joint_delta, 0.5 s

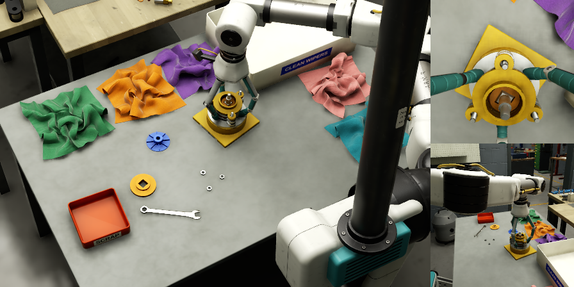R joints 95 32 -95 78 -94 80 -59, 642 -104 52, 0 0 -100, 27 -96 0, 59, tips 0 -33 200, 31 18 200, -32 19 199. Torso joints 195. Base. Camera -283 482 1468, 49 -30 -82, -45 -89 6

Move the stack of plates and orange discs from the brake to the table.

R502502501503501503498482t500523493i468483489m533482490 B500500500
